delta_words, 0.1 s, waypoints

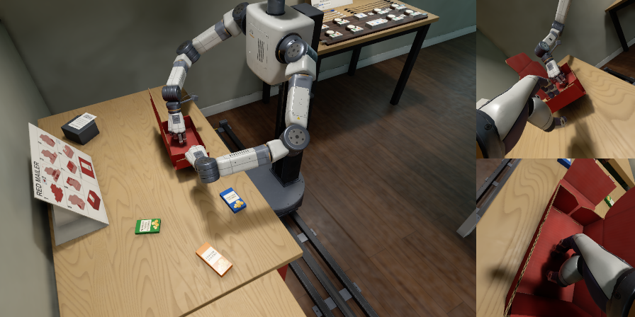R -286 1019 1173, -6 97 22, 20 23 -95, 30, tips 15 24 125, 24 69 125, 7 70 125, -10 40 66, -22 39 60. L -166 914 897, -16 90 39, 36 43 -83, 51, tips 15 -14 124, 24 -80 125, 6 -80 125, -10 -40 66, -21 -39 59. Base. Camera 1041, -1 71 71, 100 1 0

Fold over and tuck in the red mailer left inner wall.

R left 1 down 11 away 6 tipaway 2 open 6t500500500i502512503m500501500r500501499l500500500 L left 15 down 37 away 30 tipaway 2 tipleft 1 open 1t500501500m500500500r500500501l500500500 B500500500
